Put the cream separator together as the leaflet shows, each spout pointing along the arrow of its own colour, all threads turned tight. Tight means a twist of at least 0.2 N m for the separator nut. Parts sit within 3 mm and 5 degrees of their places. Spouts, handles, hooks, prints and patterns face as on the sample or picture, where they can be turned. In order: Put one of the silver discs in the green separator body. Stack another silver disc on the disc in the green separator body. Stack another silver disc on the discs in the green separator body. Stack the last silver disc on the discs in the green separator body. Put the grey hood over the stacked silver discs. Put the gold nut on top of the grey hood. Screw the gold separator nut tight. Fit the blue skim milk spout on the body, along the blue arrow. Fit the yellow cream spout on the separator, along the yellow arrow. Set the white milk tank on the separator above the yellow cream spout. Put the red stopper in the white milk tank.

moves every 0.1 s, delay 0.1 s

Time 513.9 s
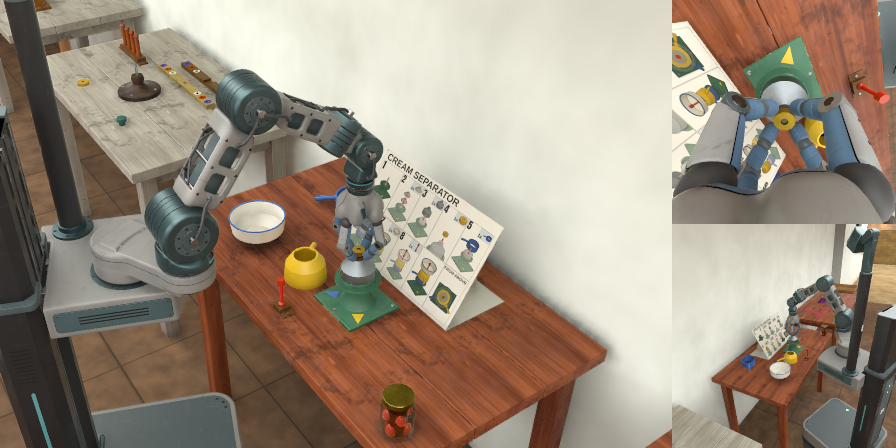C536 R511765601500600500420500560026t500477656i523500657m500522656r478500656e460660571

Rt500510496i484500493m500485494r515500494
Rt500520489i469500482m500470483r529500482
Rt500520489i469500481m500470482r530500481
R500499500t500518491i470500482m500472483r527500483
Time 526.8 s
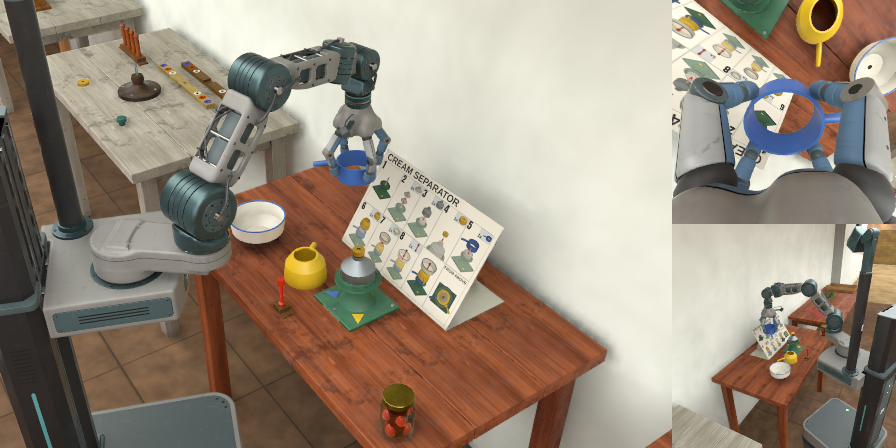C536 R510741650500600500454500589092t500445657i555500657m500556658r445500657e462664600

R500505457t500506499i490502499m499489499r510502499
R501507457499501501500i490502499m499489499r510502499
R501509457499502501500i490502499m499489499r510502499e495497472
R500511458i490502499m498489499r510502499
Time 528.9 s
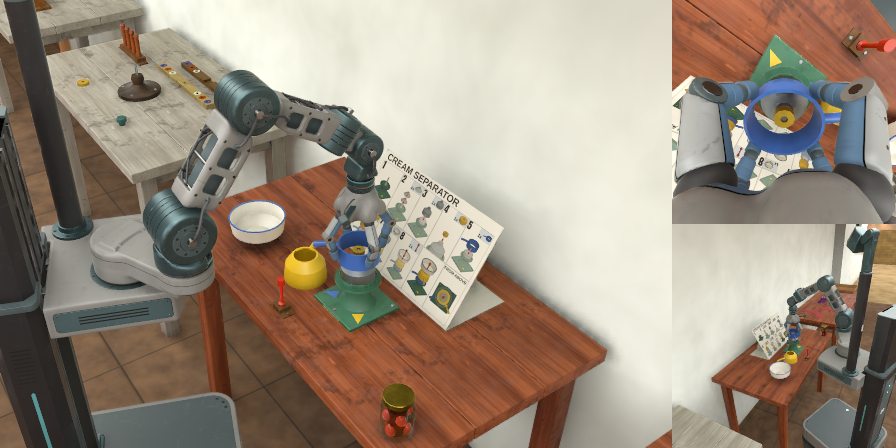C536 R511764601499600500458500591092t500445657i555500657m500556658r445500657e459660570

R500519500500501500500i490502499m498488499r511502499
R500517500i490502499m498488499r511502499
R500514500i490502499m498488499r511502499
R500512500i490502499m498488498r511502499
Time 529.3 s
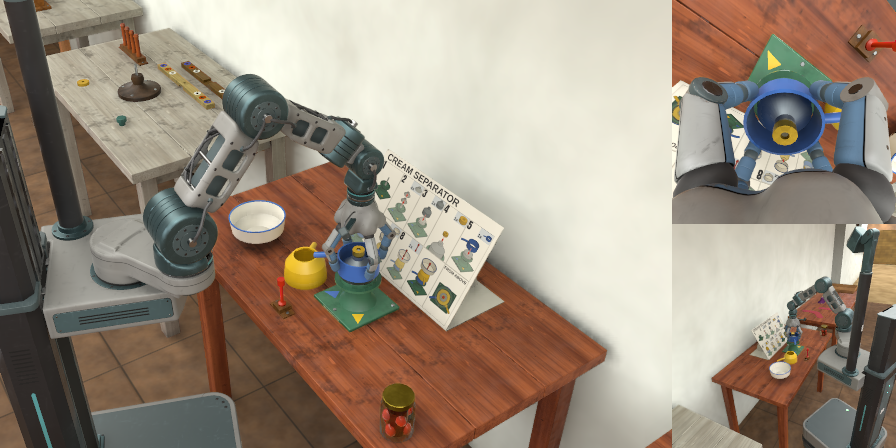C536 R511772601499600500459500591092t500445657i555500657m500556658r445500657e463663572

R500509500i490502499m498488498r511502499
R499507500i490502499m498487498r511502499
R500505500i490502499m498488499r511502499
R500504500i490502499m498489499r511502499
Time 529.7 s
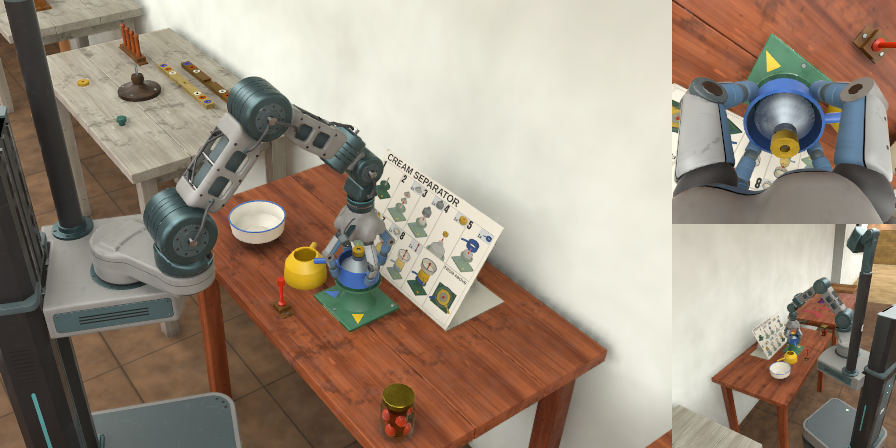C536 R511776601499600500459500591092t500445657i555500657m500556658r445500657e465664573

Ri490503499m498489499r511503499
Ri490503499m498487499r511503499
Ri490503499m498487499r512503499
Ri490503498m498487498r512503498
Rt500504500i493502499m498491499r509502499
Rt500501500i497501500m499497500r503501500
Rt500499500i501500500m500501500r499500500
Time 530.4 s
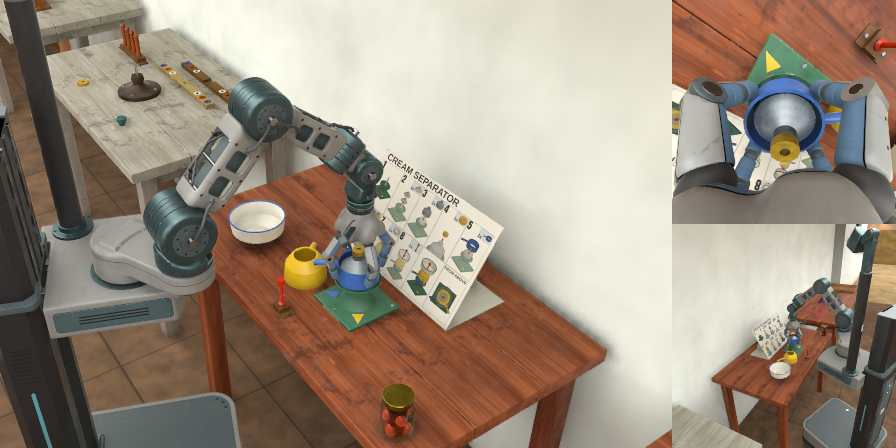C536 R511777601499600500459500591094t500444657i556500657m500557658r444500658e465665573

Rt500497500i503500500m500503500r497500500
Rt500495500i505500500m500505500r495500500
Rt500484500i516500500m500516500r484500500
Rt500486500i514500500m500513500r486500500
Rt500491500i510500500r490500500
Ri503500500
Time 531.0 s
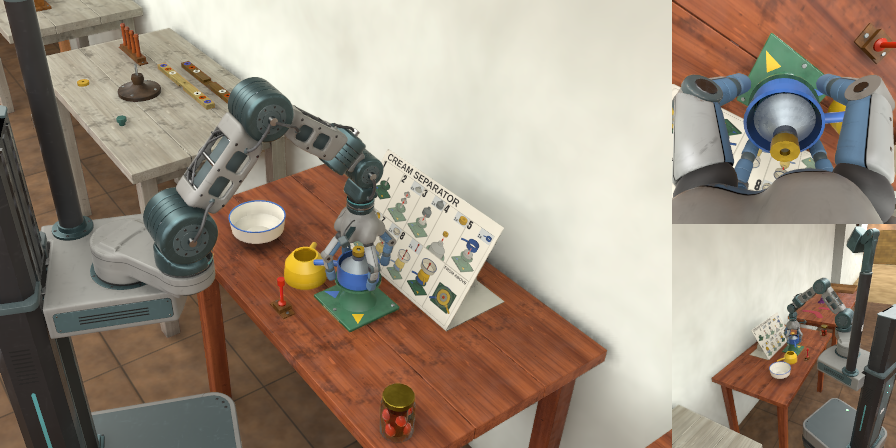C536 R511777601499600500459500591119t500431657i568500658m500568658r432500658e465665573

Rr499500500
R500499500
R500495500
R500491500
R500486500
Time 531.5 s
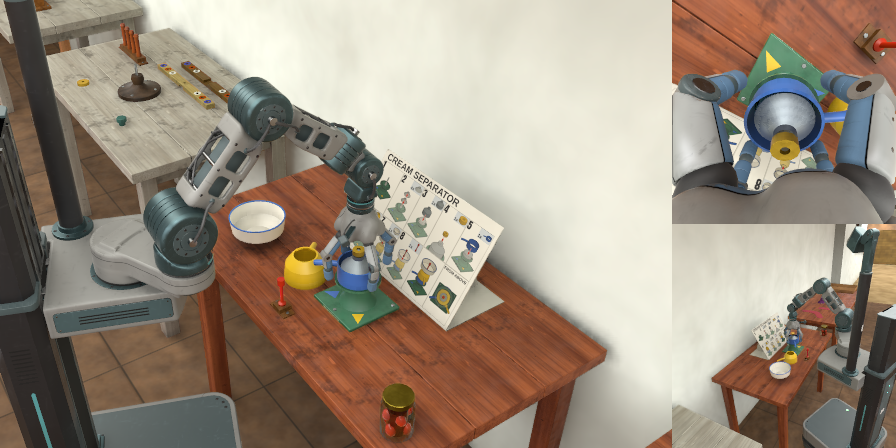C536 R511776601499600500459500591123t500429657i571500658m500571658r429500658e465664573

R500483500
R498480501
R496477504
R488475510499497500500
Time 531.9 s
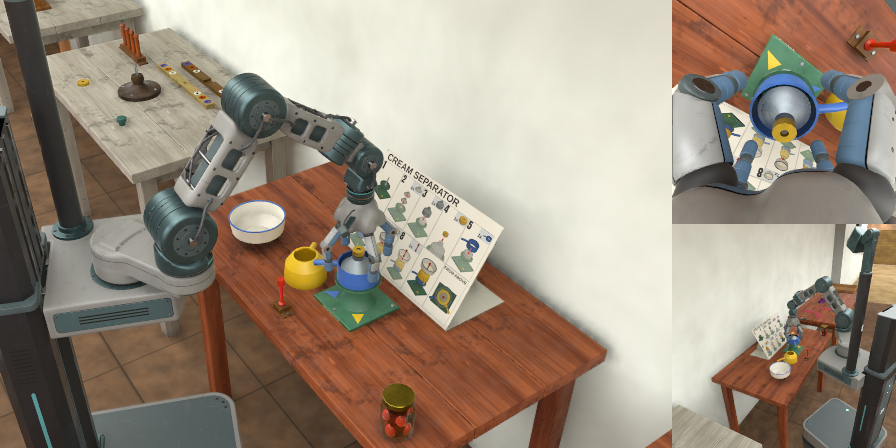C536 R511769601499600500459500591123t500429657i571500658m500571658r429500658e462661571

R480475517498494500500
R473481523498490500500
R468490526497487500500
R467500528496486500500
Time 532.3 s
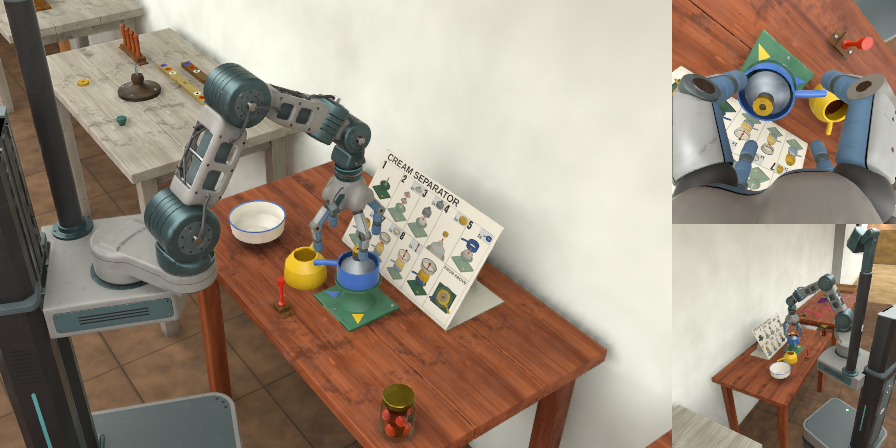C536 R503759608500600498452502588123t500429657i571500658m500571658r429500658e454657572

R467507528496486500500e490501516
R469515526497486501500
R471522523497486501500
R475530520497486501500
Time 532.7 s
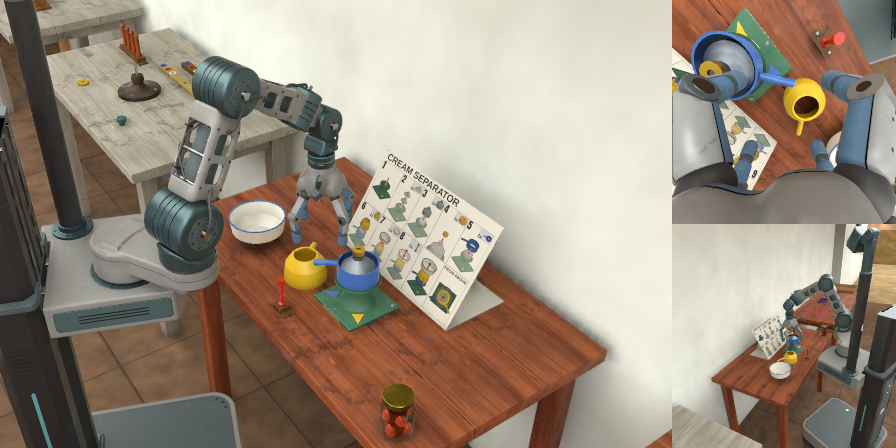C536 R489762619501600493435506576124t500429657i571500658m500571658r429500658e449656579

R480534517497486501500
R487535511498489501500
R492533506498493500500
R496525503
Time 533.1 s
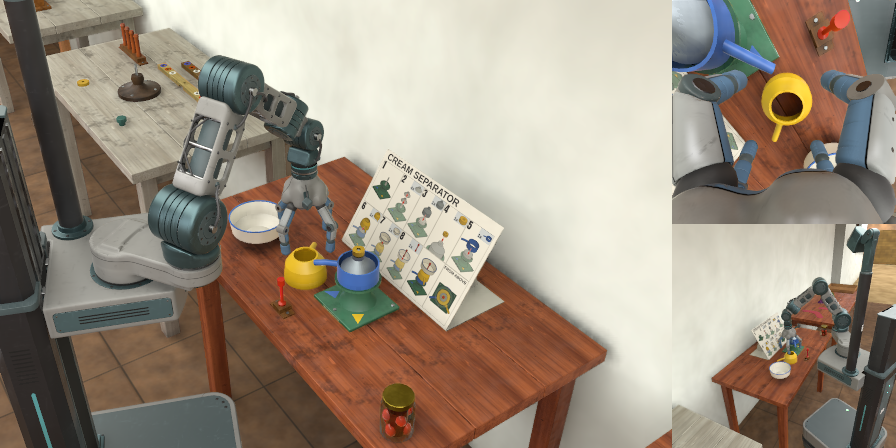C536 R481776626501599488421508561124t500429657i571500658m500571658r429500658e451661590

R498515501
R500506500
R500502500
R500500500
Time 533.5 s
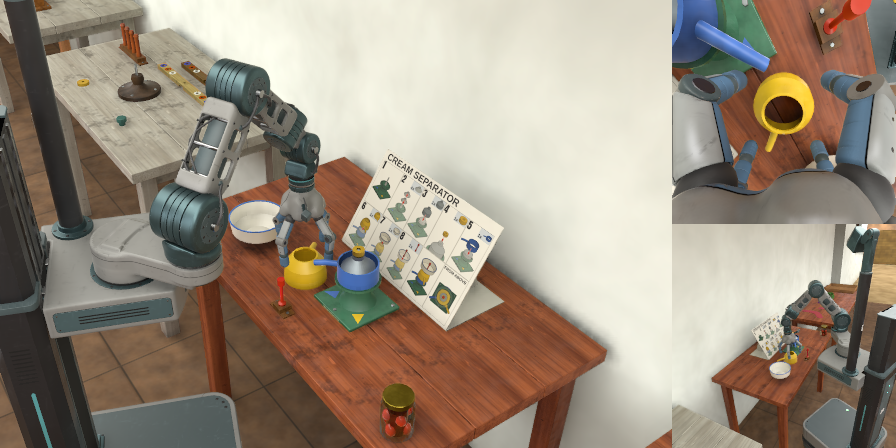C536 R480783626502599487420509559124t500429657i571500658m500571658r429500658e452664595

hold
R500500500
R500505500
R500511500
R500518500
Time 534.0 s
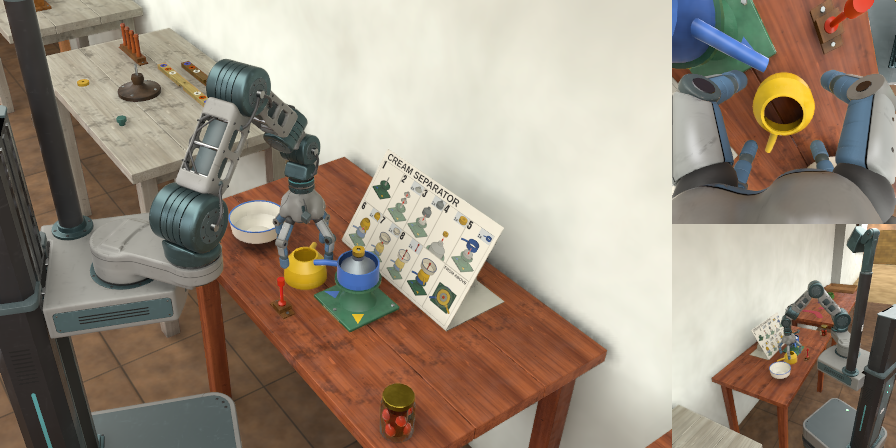C536 R480785626502599487420509559124t500429657i571500658m500571658r429500658e453664595

R500523500
R500522500
R500518500501500500500
R500513499
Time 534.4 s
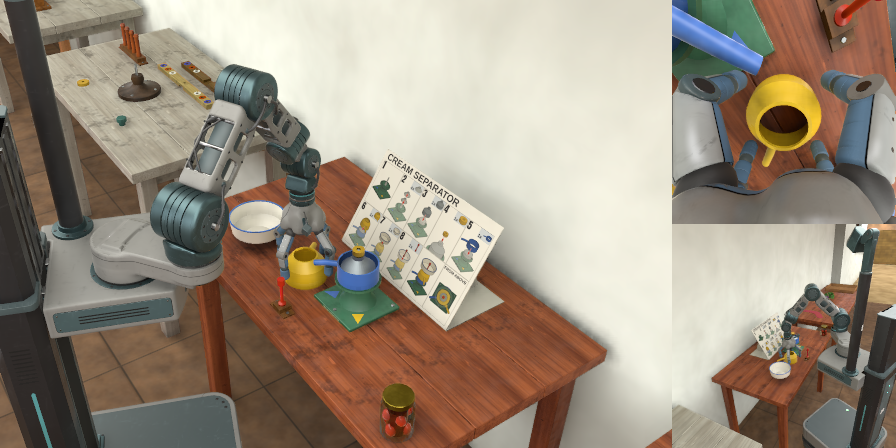C536 R480793626502599487420509559124t500429657i571500658m500571658r429500658e455669600

R500509499
R500505500
hold
hold
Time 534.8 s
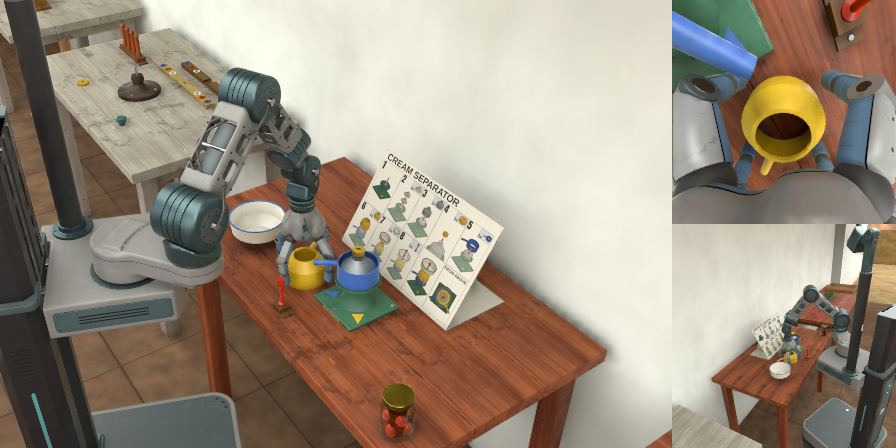C536 R480797626502599488420509559124t500429657i571500658m500571658r429500658e457672601

hold
Rt500512500i488500500m500489500r511500500
hold
Rt500512500i489500500m500489500r511500500
Rt500505500i496500500m500496500r504500500
Rt500503500i496500500m500496500r504500500
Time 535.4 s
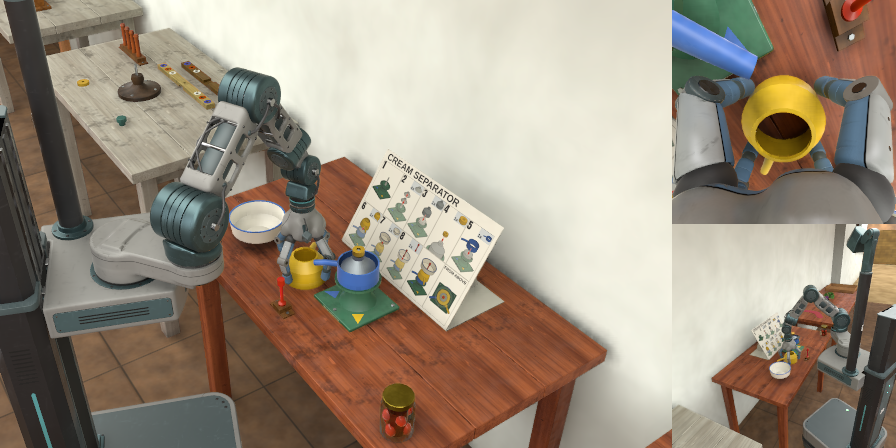C536 R480797626502599488420509559102t500440657i561500658m500562658r438500658e457672601

Rt500504500i494500500m500494500r505500500
Rt500511499i483500498m500483498r517500498
Rt500518497i473500495m500472495r527500495
Rt500516497i475500495m500475495r524500495
Rt500512498i482500497m500481497r518500497
Rt500507500i487500499m500487499r512500499
Rt500505499i491500499m500491499r508500499
Rt500503500i494500500m500494500r505500500
R500497500t500502500i496500500m500496500r503500500
R500492500r504500500
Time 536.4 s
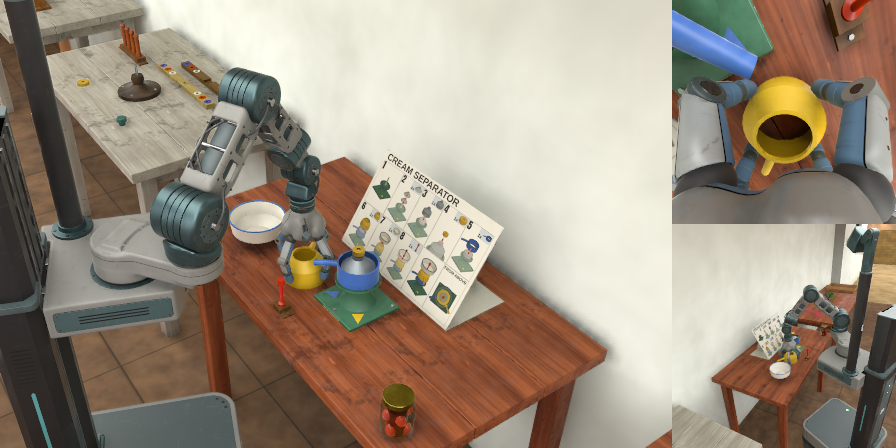C536 R480797626502599488420509559097t500443657i557500658m500559658r442500657e457672601

R500484500t500505499i493500499m500492499r507500499
R500475500t500507499i489500499m500488499r511500499e491488485
R500465500t500508499i488500499r512500499
R500458499500501500500t500507500i489500499m500489499r510500499
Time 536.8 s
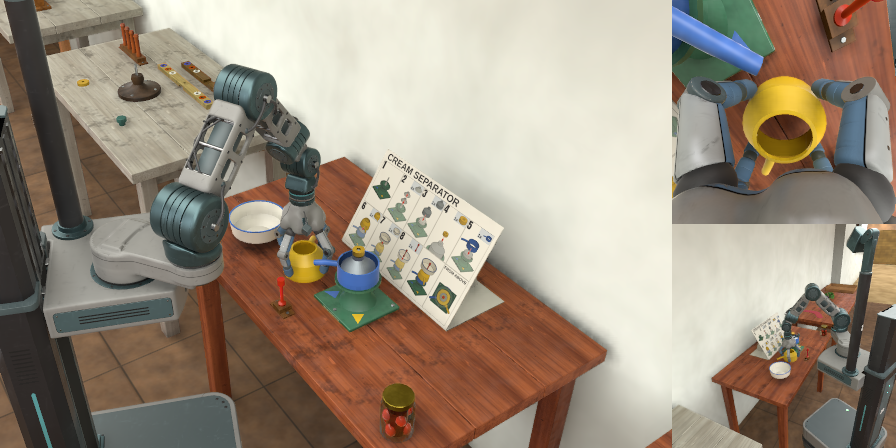C536 R480791626502599488420509559097t500443657i558500658m500559658r442500657e454668598

R501457500499508501500t500505500i491500499m500491499r508500499
R501459500499518501500t500504500i493500499m500492499r507500499
R502464499500527500500i494500500m500494500r506500500
R504470497500532500500t500503500r505500500
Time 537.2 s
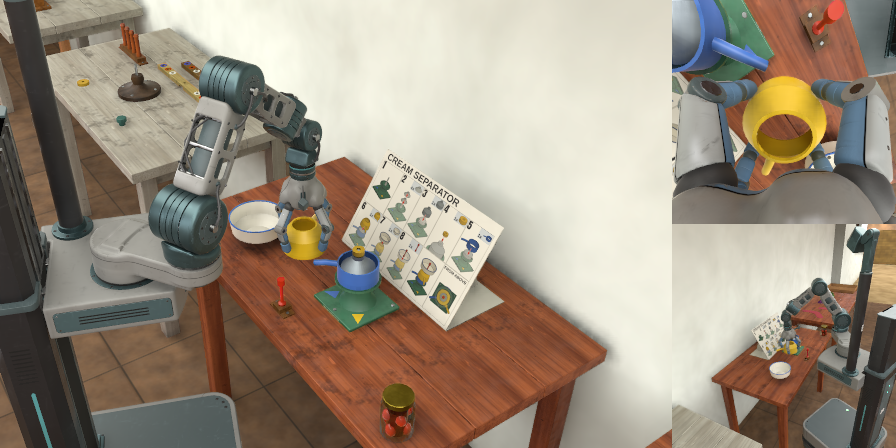C536 R480773626500599488428508569097t500443657i557500658m500559658r442500657e450660589

R507476495500534501500
R509480494500535501500t500504500m500492500r507500500
R510481492499535500500t500506499i491500499m500490499r509500499
R511481491499535500500i490500499r510500499
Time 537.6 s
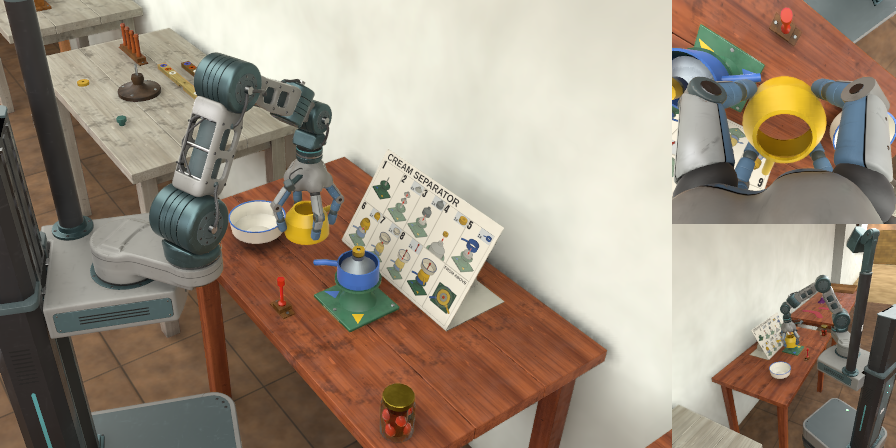C536 R482762624494599490469508595098t500443657i558500658m500559658r441500657e449656583

R512483490500535500500r509500499
R514484489500535500500t500505500i492500499m500491499r508500500
R514485488500535500500t500504500i493500499m500492499r507500499
R515486488500535500500m500493499r506500499
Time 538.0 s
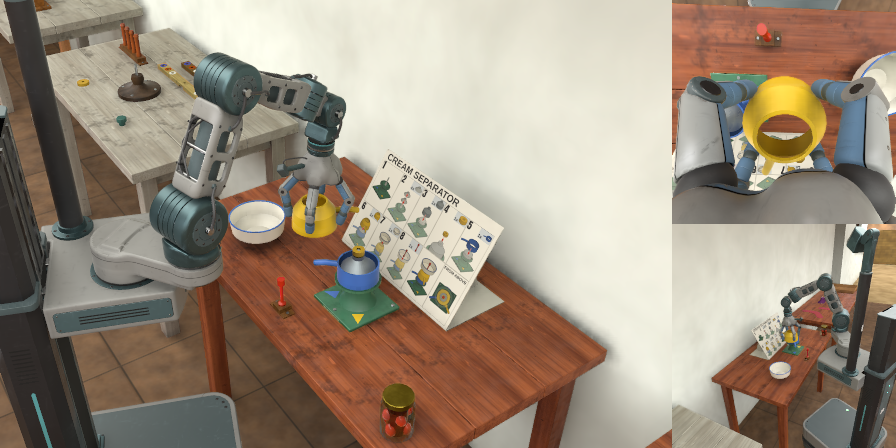C536 R487754620490599493520509598097t500443657i557500658m500559658r442500657e450655579

R515488487500535500500r506500500
R516489487500535500500
R516490487500535500500i494500500m500493500e504501487
R516491486500535500500
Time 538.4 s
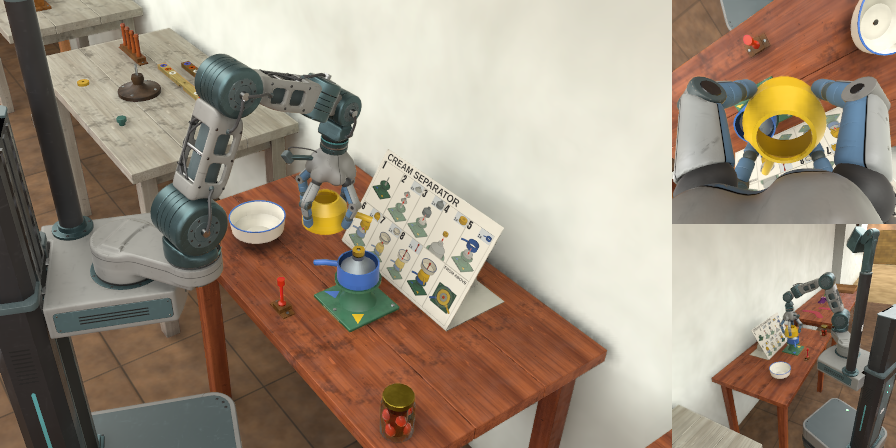C536 R494749615488599499566509575097t500443657i557500657m500559657r441500657e451654574

R517493485500535500500
R518495486500535500500i492500500m500492500r507500500
R518499486501535500500i492500499r508500499
R517502485501535500500t500505500m500491499
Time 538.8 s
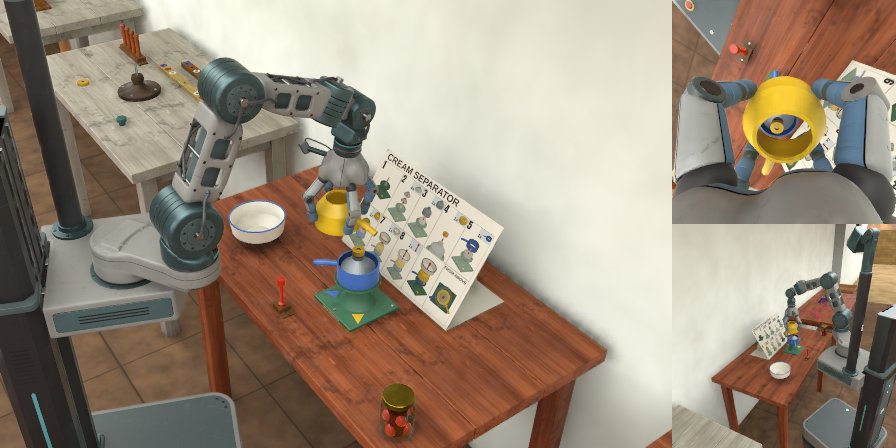C536 R501746610489599505594509532097t500443657i558500658m500559658r442500658e453654569

R516507486500535500500
R515513487499535500500
R513520489500531500500
R510526491500525499500i493500500m500493500r506500500
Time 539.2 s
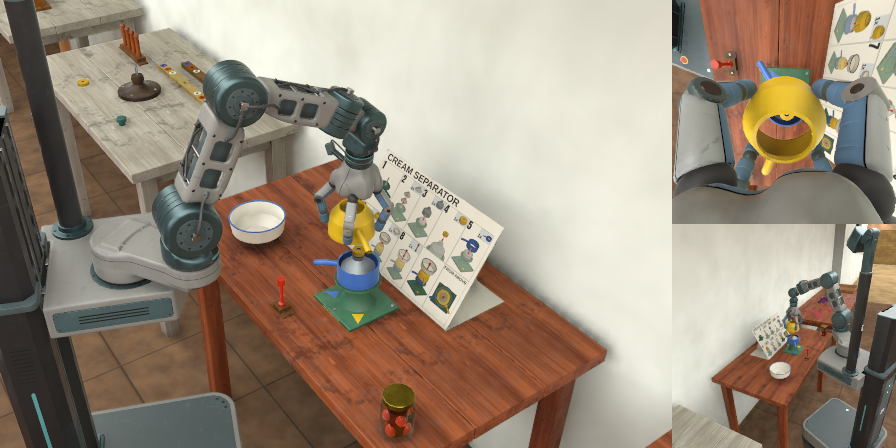C536 R508749604493599510598509480097t500443657i558500657m500559657r442500657e455654567

R506527494500517499500
R503520498500508500500t500504500
R501511499500502500500
R500504499i493500499r507500499
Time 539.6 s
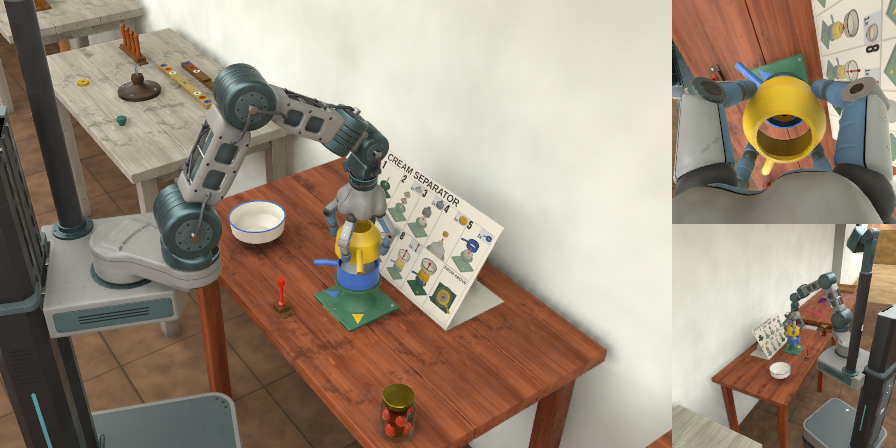C536 R511759601496599511589509455097t500443657i558500658m500559658r442500658e459656568

Rt500505499i492500499m500491499r508500499
R500500500
hold
R500502501m500492500r507500500
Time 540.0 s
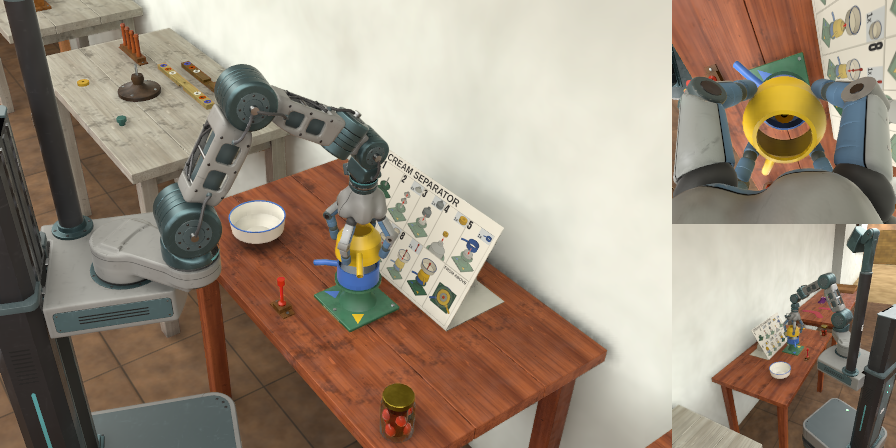C536 R511760601496599511589509455097t500443657i558500657m500559658r442500657e460656568

R499507500499501500500
R499512500499502499500t500504500i494500500m500493500r506500500
R499515500
R500514500
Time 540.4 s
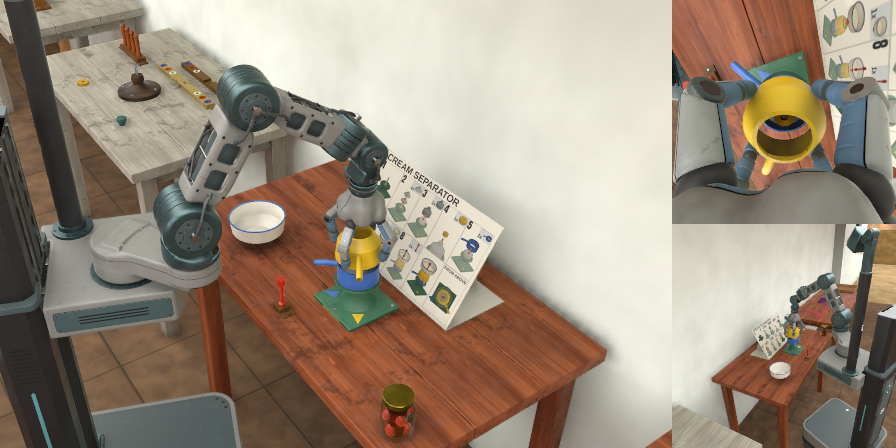C536 R511763601496599511588508454097t500443657i557500657m500559658r442500658e460657569

R500512500t500505500i492500499m500492499r507500499
R500509500i491500499m500491499r508500499
R500506500
R500504500i492500499
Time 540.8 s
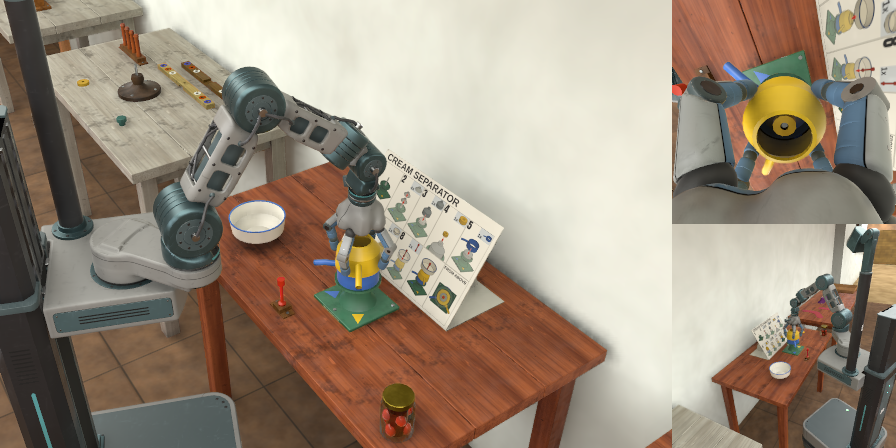C536 R511768601497599511588508454097t500443657i557500658m500559658r442500657e463658570

Rm500492500r507500500
Ri493500500m500493500
Rt500504500r506500500
hold
Rt500502500i497500500m500496500r503500500
Rt500501500i500500499m500500499r500500499
Rt500498500i502500500m500502500r498500500
Rt500496500i504500500m500504500r496500500
Rt500489500i510500500m500510500r490500500
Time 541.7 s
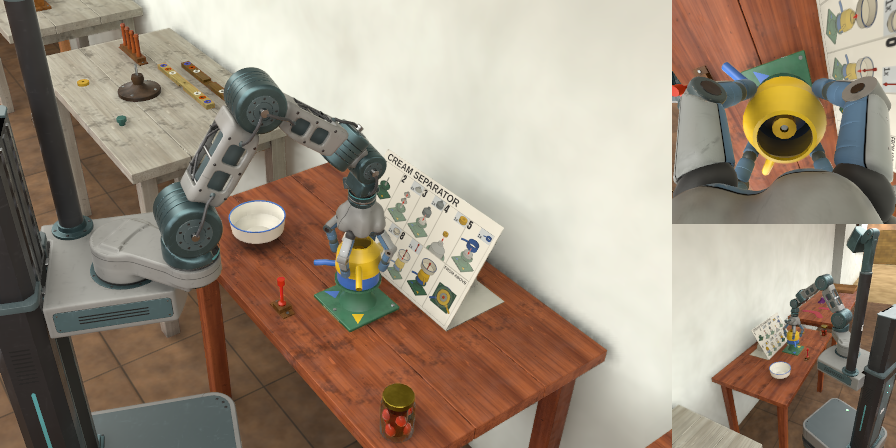C536 R511769601497599511588508454099t500442657i559500657m500561657r440500657e463659570

Rt500490500m500508500r492500500
Ri506500500m500504500
Rt500498500
R500498500
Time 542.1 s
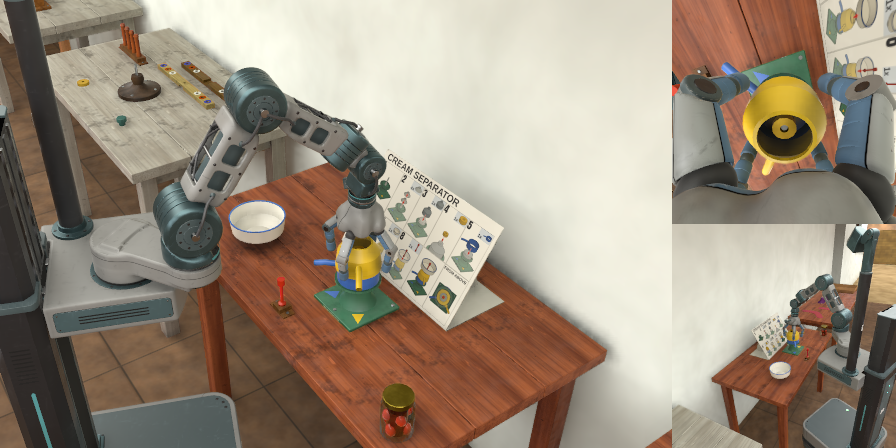C536 R511769601497599511588508454118t500432657i567500658m500568658r432500657e463659570

R500494500
R500489500
R500483500
R500479500
